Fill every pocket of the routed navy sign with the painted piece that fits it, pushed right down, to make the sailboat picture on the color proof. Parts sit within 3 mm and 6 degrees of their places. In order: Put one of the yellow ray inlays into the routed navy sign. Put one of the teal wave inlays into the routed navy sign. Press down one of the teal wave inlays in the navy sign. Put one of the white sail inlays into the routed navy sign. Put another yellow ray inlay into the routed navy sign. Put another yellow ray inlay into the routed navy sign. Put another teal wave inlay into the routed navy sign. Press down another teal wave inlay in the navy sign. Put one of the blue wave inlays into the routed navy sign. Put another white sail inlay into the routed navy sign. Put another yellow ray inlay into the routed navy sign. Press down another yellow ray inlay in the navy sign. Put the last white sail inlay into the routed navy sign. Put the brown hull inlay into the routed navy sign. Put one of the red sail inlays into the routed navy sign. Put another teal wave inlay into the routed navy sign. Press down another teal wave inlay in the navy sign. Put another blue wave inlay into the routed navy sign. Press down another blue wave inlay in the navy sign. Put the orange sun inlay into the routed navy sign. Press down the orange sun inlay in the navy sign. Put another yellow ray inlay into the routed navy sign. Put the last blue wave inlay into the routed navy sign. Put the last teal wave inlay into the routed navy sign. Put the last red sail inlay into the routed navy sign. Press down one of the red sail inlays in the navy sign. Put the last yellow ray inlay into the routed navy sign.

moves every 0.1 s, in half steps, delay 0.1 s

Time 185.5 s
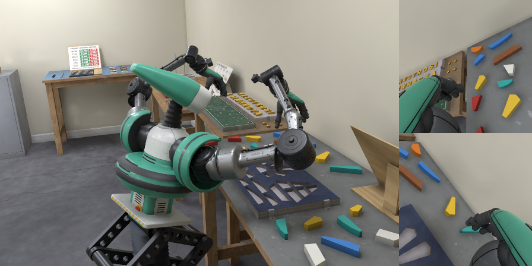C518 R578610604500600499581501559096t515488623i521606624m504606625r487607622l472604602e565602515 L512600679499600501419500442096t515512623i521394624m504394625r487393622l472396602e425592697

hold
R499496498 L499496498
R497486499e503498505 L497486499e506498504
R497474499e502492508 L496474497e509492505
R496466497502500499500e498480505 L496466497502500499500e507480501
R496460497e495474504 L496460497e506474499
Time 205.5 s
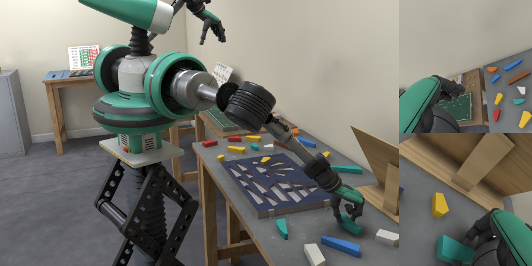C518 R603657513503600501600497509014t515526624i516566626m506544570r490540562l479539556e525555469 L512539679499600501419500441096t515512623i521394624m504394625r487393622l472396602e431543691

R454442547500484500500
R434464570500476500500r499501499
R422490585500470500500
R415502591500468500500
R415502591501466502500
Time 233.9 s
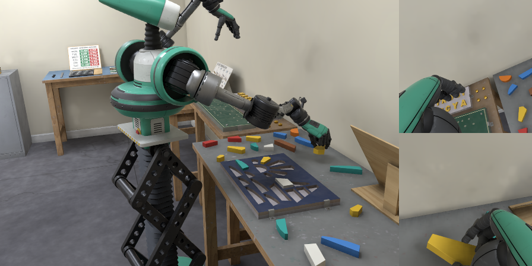C518 R618649641515596524591497458017t515524624i515569625m506543567r490541560l479540554e548588562 L530539715499600501412500452096t515512623i521394624m504394625r487393622l472396602e451543737

R451498468500430500500
R451500468500430500500e486468404
R451500468501430502500
R453500467501430502500
R452500466501430502500
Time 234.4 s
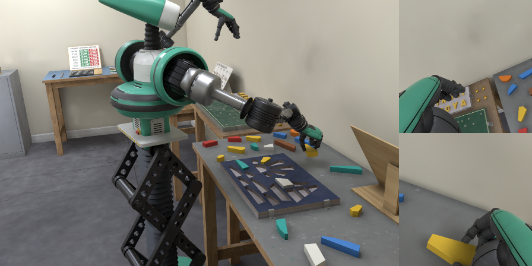C518 R604649633497596527598497520018t515524624i515569625m506544567r491542560l479541554e544581538 L530539715499600501412500452096t515512623i521394624m504394625r487393622l472396602e452543737

R453498467501432502500
R455498473501436502500e493462468
R461498475501438502500e497468479
R463500474503440501500
R460500473503440501500
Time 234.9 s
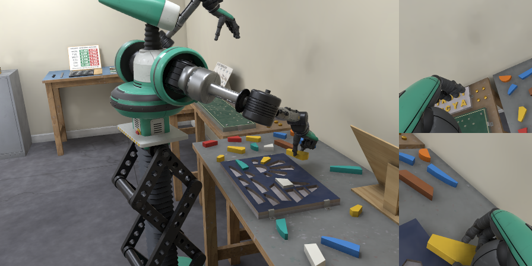C518 R592649624481596521569498572018t515524624i515569625m506544567r491542560l479541554e541573530 L530539715499600501412500452096t515512623i521394624m504394625r487393622l472396602e452543737

R455500473500436500500
R453498472500432500500
R455502475501436502500
R463508478501446502500
R475518485501462502500
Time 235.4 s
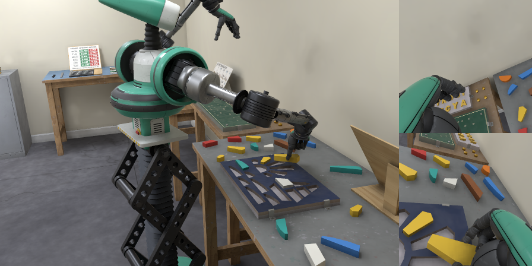C518 R579649617473596508518497598018t515524624i515569625m506544567r491542560l479541554e540575529 L530539715499600501412500452096t515512623i521394624m504394625r487393622l472396602e452543737

R485526492501478502500
R494520496t501506499i500494499r499500499
hold
hold
hold
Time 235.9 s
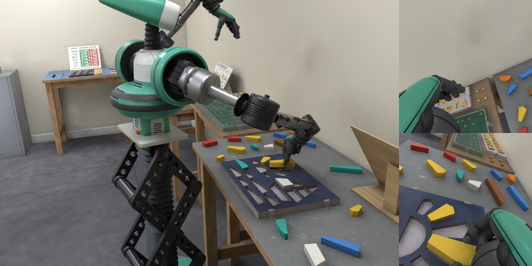C518 R576653615471596504504497600018t515524624i515569626m506544567r490541559l479541554e541577531 L530539715499600501412500452096t515512623i521394624m504394625r487393622l472396602e452543737

R500500500
R500504500500498500500
R500508500
R500508500
R500508500
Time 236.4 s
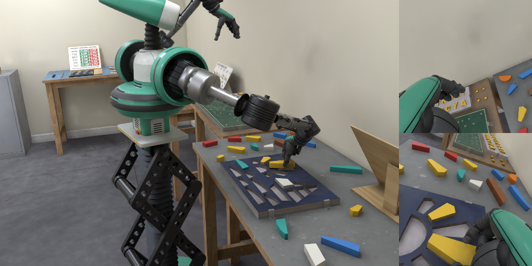C518 R576655615471596504503497600018t515524624i515569626m506544567r490541559l479541554e541578532 L530539715499600501412500452096t515512623i521394624m504394625r487393622l472396602e452543737

R500510500
R498512501
R498512501
R500510500
R500510500
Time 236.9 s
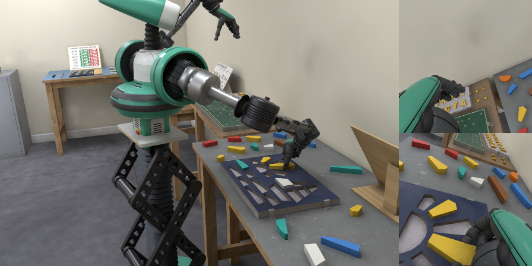C518 R576658615471596504503497600018t516524624i515569626m506544567r490541559l479541554e541580533 L530539715499600501412500452096t515512623i521394624m504394625r487393622l472396602e452543737

hold
hold
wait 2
R500500500
hold
hold
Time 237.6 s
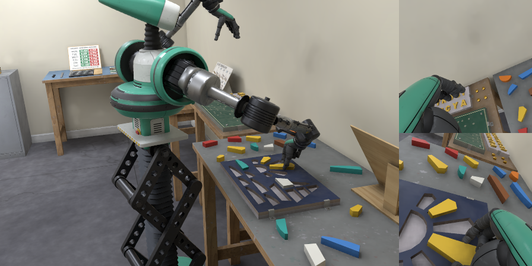C518 R576658615471596504503497600018t516524624i515569626m506544567r490541559l479541554e541580533 L530539715499600501412500452096t515512623i521394624m504394625r487393622l472396602e452543737

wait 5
Rt499504499i501495499
Rt500501500i500498500
Rt500499500i500501500
Rt500499500i500501500
Rt500498500i500502500
Rt500497500i500502500
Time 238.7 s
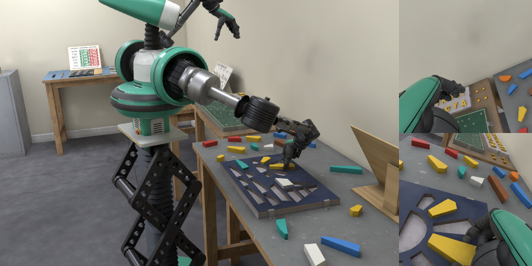C518 R577658616471596504503497600020t516523624i515571626m506544567r490541559l479541554e541580533 L530539715499600501412500452096t515512623i521394624m504394625r487393622l472396602e452543737

Rt500495500i500504500
Rt500494500
Rt500494500
hold
R500496500
